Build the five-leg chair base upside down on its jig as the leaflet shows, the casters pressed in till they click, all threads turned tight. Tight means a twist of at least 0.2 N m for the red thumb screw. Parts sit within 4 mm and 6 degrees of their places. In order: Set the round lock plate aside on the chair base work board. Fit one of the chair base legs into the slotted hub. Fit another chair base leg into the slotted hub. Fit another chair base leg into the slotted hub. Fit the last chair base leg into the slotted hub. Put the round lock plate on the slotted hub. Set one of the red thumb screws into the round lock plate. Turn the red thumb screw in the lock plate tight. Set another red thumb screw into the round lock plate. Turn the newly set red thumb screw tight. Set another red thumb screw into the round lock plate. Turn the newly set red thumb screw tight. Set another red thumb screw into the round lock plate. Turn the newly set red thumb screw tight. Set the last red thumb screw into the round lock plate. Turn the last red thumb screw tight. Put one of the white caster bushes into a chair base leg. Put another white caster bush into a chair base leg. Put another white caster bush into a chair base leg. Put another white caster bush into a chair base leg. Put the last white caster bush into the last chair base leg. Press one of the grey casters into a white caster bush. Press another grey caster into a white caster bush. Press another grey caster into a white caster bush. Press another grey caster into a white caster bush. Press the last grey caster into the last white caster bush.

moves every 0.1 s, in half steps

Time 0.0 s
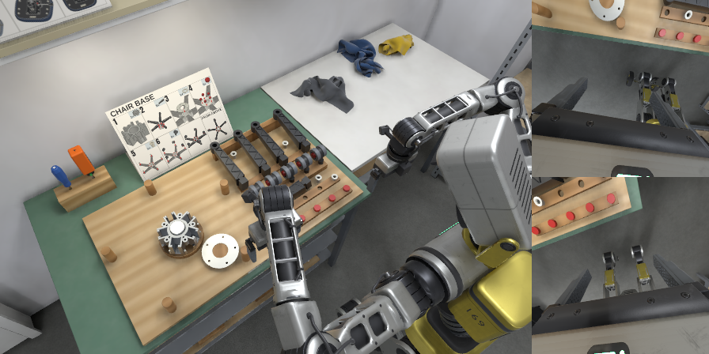C554 R590720400500600500586500550110e657660427 L504704340500600500586500551110e518661270

hold
B500500503
B500500511
B500500522
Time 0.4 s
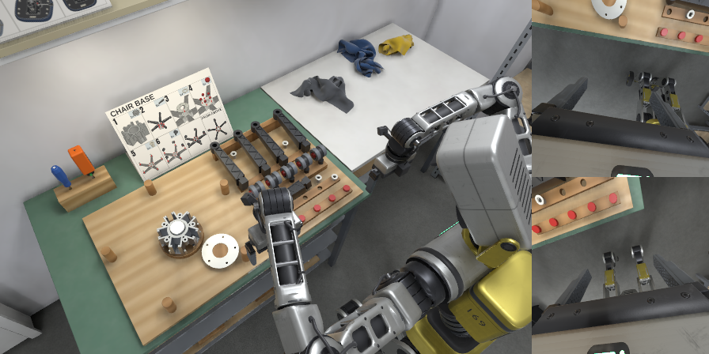C554 R589720400500600500585500552110e656660428 L504704337500600500585500553110e519661269

B500500533
L500500498 B500500543
B500500551
R498500498 L500500498 B500500559
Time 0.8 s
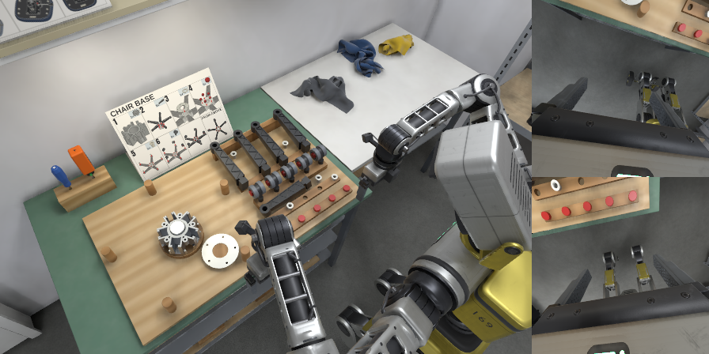C554 R578720393500600500577500564110e642660431 L503704320500600500577500564110e526661255

B500500566
L498500498 B500500571
B500500574
B500500576
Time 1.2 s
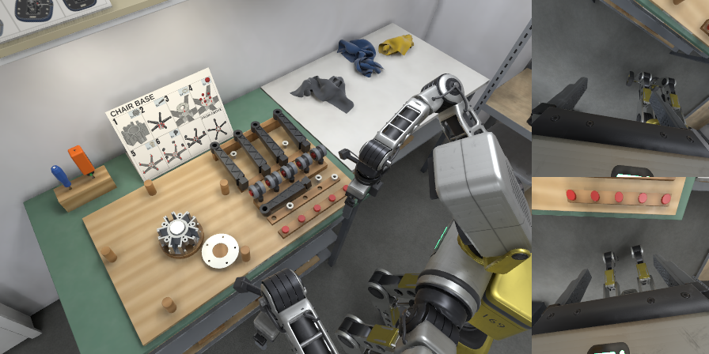C554 R564720380500600500561500579110e619660431 L507704292500600500561500579110e543661235

B500500577
B500500576
B500500573
B500500569
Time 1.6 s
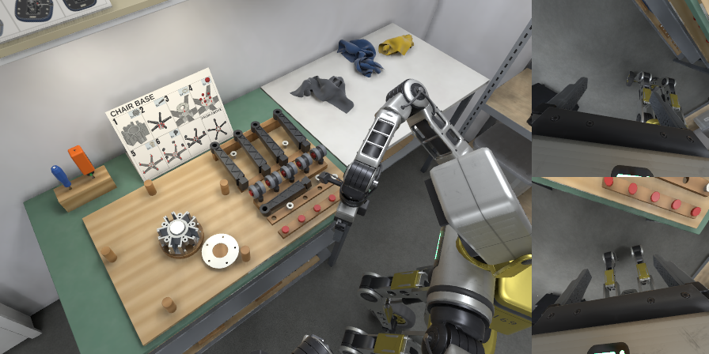C554 R552720364500600500541500591110e594660426 L518704265500600500541500591110e566661218

B500500563
B500500556
B500500547
L500500502 B500500538
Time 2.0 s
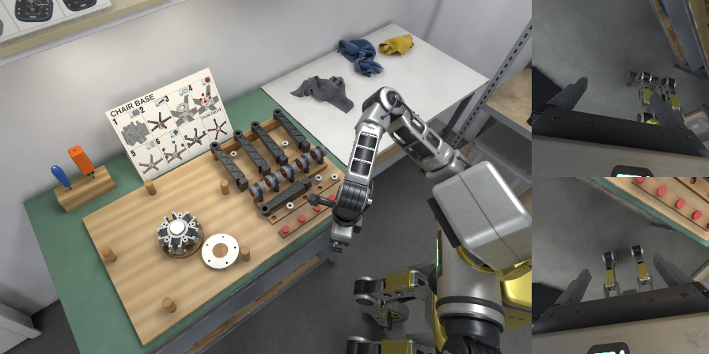C554 R547720351500600500526500597110e576660418 L529704248500600500525500597110e586661208

R500500502 B500500528
B500500518
R500500502 L500500502
B508500501
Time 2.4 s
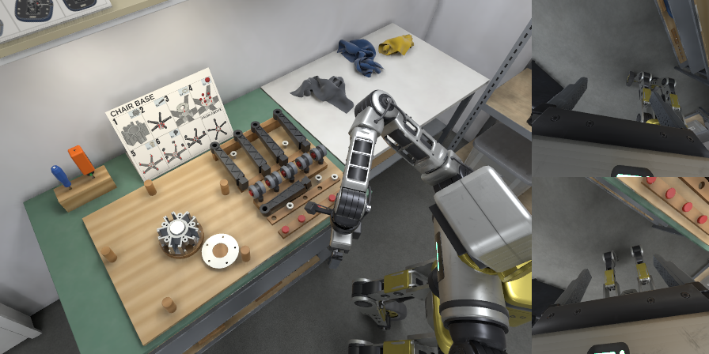C554 R546720348500600500521500598110e571660415 L532704244500600500521500598110e593661206

B521500499
B535500500
L494502501 B546500500
B554500500
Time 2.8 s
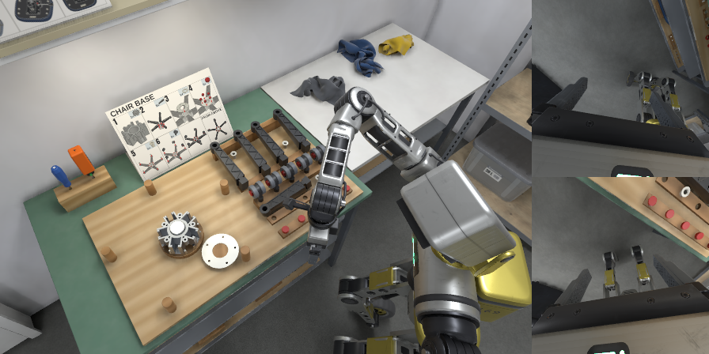C554 R529720352500600500521500598110e558660418 L516704247500600500521500598110e579661209

B558500500
B559500500
B555500500
B548500500
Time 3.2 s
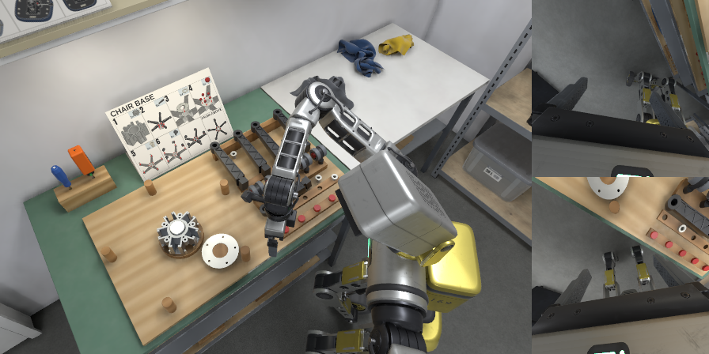C554 R504720357500600500521500598110e533660424 L490704253500600500521500598110e554661215

B538500500
B526500500
B511500500
B501500496
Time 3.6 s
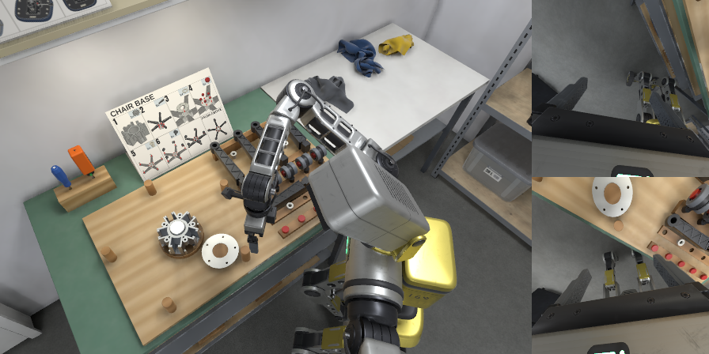C554 R495720359500600500521500598110e520660426 L481704255500600500521500598110e542661218

B498500489
B499500480
B501500470
R500500502 L498500502 B501500461
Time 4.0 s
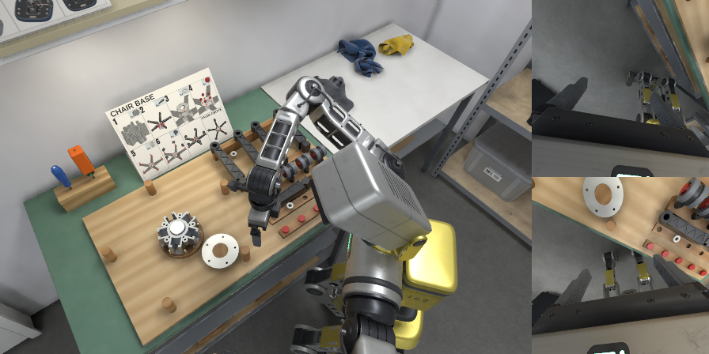C554 R498720365500600500529500596110e526660429 L476704262500600500528500596110e536661220

B501500454
B500500447
B500500440
B500500434
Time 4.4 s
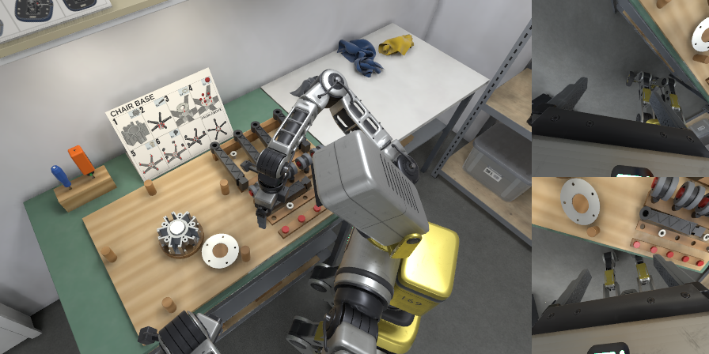C554 R504720378500600500545500590110e543660437 L465704281500600500544500590110e517660228

R502500502 L500500502 B500500429
B500500426
B500500423
B500500421
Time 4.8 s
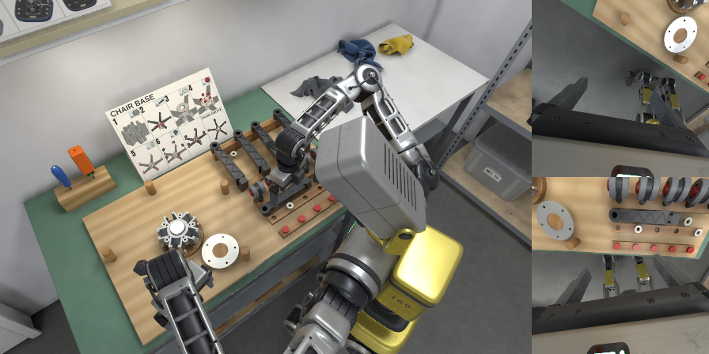C554 R516720394500600500564500577110e567660442 L456704308500600500564500577110e495660245

B500500420
B500500421
B500500423
B500500426
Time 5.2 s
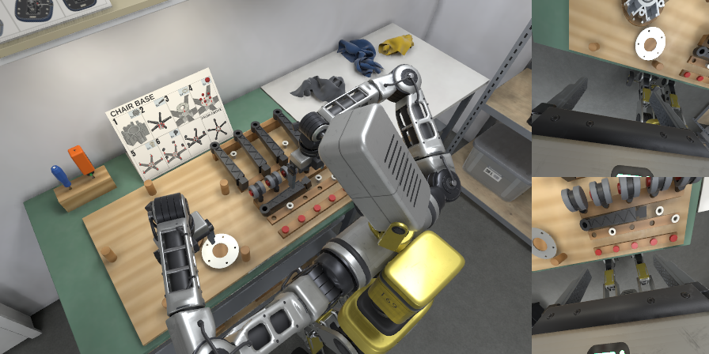C554 R533720407500600500581500559110e593660441 L453704339500600500580500559110e475660267

B500500429
B500500434
B500500440
B500500446
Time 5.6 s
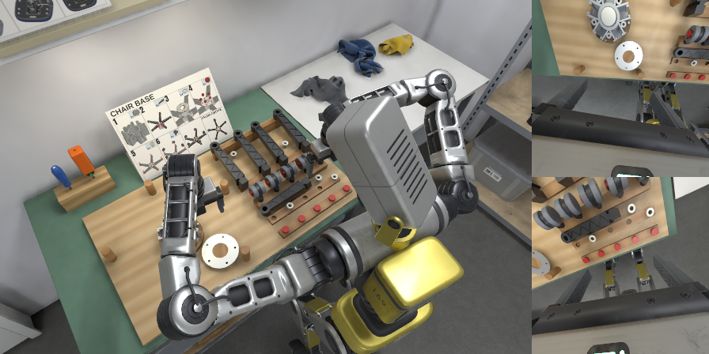C554 R548720415500600500591500542110e615660436 L456704363500600500591500542110e464660290

B500500453
R498500500 B500500461
L500500498 B500500470
L498500498 B500500479
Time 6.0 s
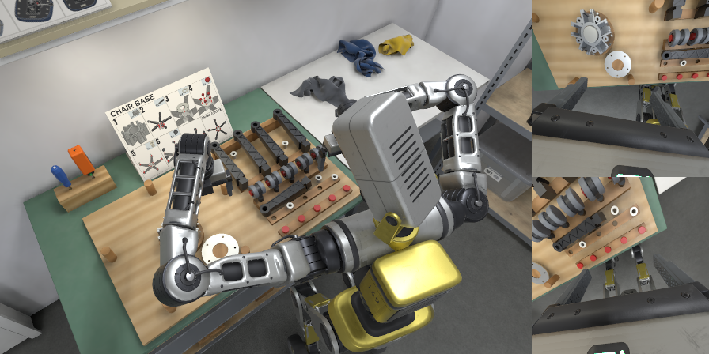C554 R556720417500600500595500532110e627660430 L460704375500600500595500533110e459660304

B500500488
R498500498 L498500498
hold
hold
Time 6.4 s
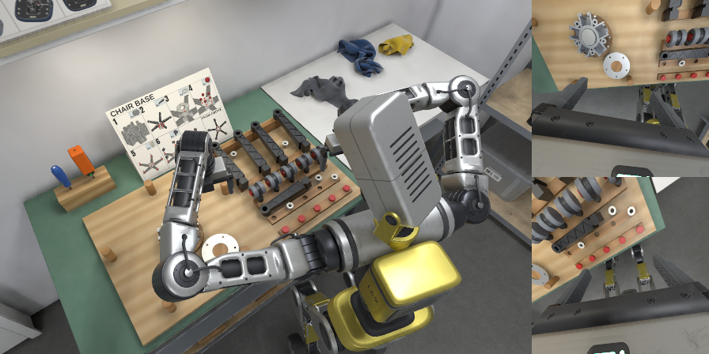C554 R558720417500600500595500530110e629660429 L461704377500600500595500531110e459661306

hold
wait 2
L496500496
L493502493500498500500
L489504489500496500500
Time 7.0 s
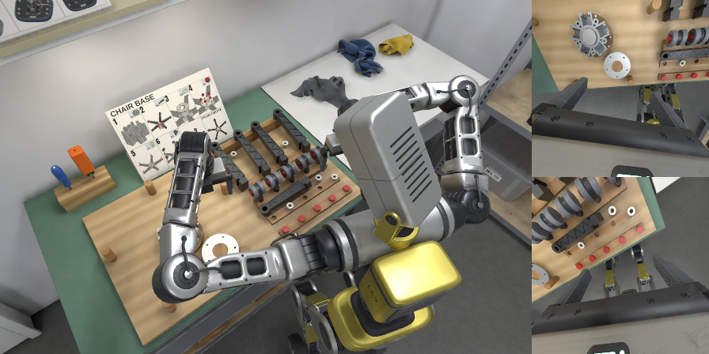C554 R558720418500600500595500530110e629660429 L460704377500600500595500531110e458662306

L488506484500494502500e502508484
L486506480502492502500e504508480
L482508478502492500500e503514478
L481512476500492500500e501520478
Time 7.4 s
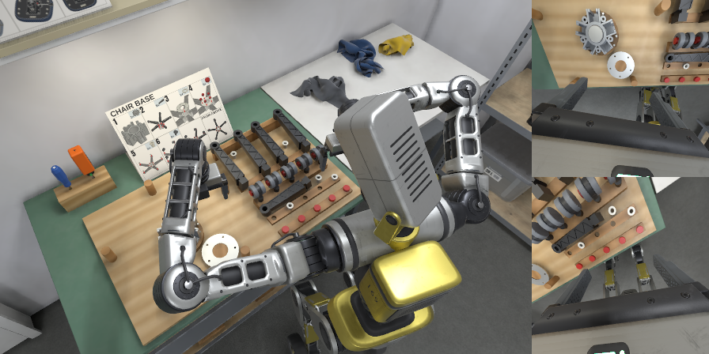C554 R558720418500600500595500530110e629660429 L457705373499600501593500536110e459664301

L481514474500492500500e501524478
L483516474500492500500e501526476
L483518474500492500500e501528478
L485522476500494498500e498532480
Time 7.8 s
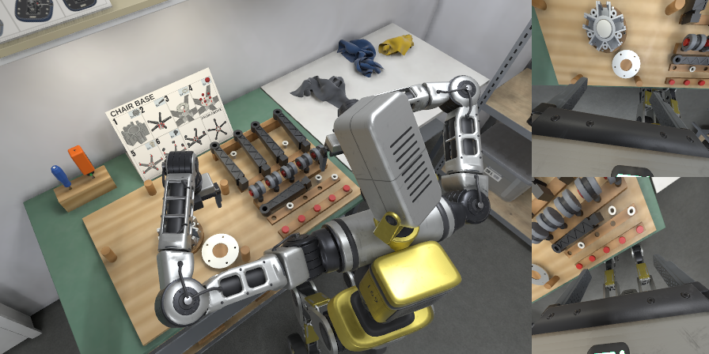C554 R558720417500600500595500530110e629660429 L452709367499600502591500542110e459670296

L486524478500494498500e498534480
L490526481500496498500e496538485
L494528483500496498500e495540489
L493528487e495540493
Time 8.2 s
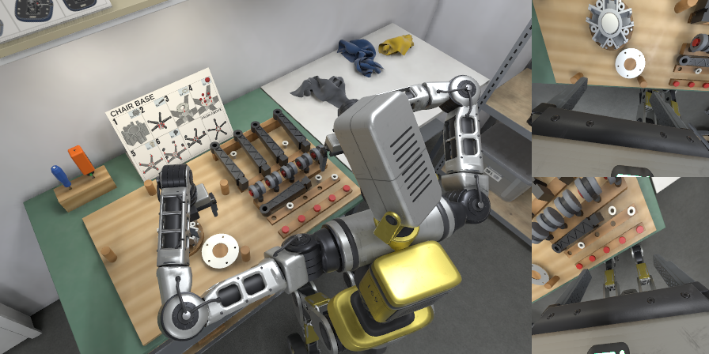C554 R558720418500600500595500530110e629660429 L450715363501600502589498545110e458679292

L497528492498500498500e494536495
L498526496e492538503
L500524500e491536505
L502522502500502500500e493530505
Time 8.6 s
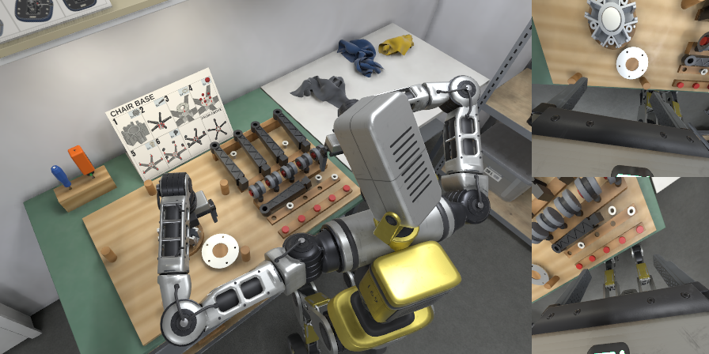C554 R558720418500600500595500530110e629660429 L450721362502600502589497545110e457687292

L504520504500504500500e493526507
L503518506498504500500e491528509
L501516506498504502500e493520509
L501514506500504502500e493518507
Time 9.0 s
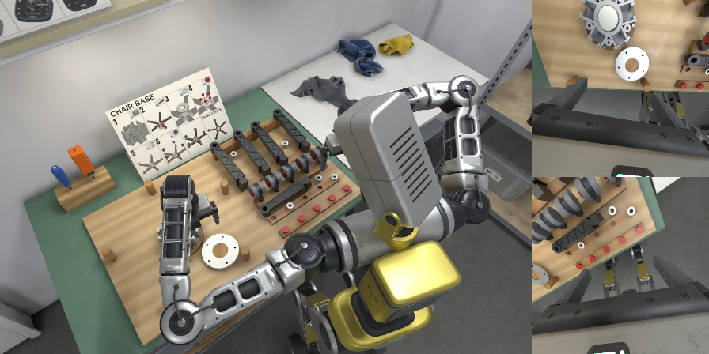C554 R558720418500600500595500530110e629660429 L450725363502600501590498543110e455692294

L503510506500504502500e493516507
L503508506500504502500e493510509
L501506506e493508507
L502504504500502502500e497506506
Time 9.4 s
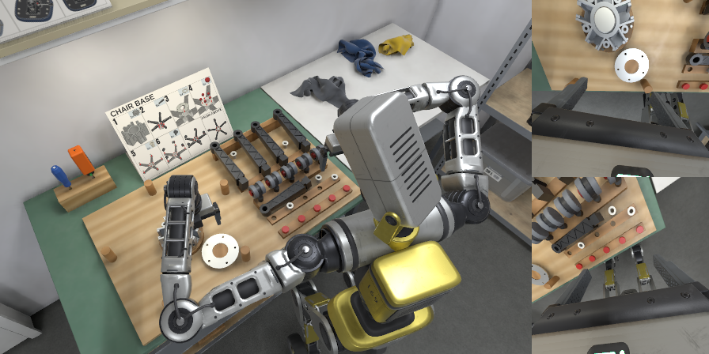C554 R558720418500600500595500530110e629661429 L451727364501600500592499540110e454695296

Re500502502 L502502502e497506506
L500502502
hold
hold
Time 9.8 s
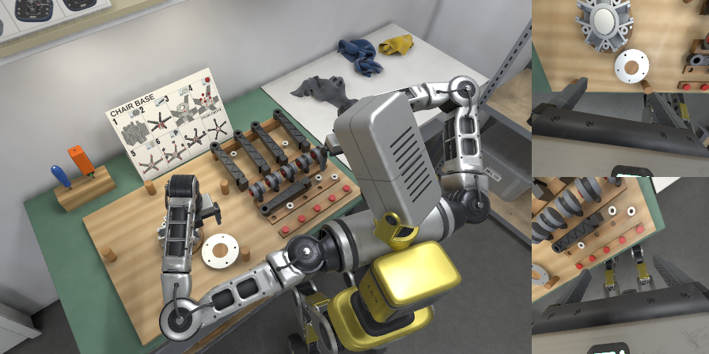C554 R558720418500600500595500530110e629661430 L451727365500600500592500540110e454696296

hold
L502504498498494500460
L502512496498488500460
L505532494500484500460
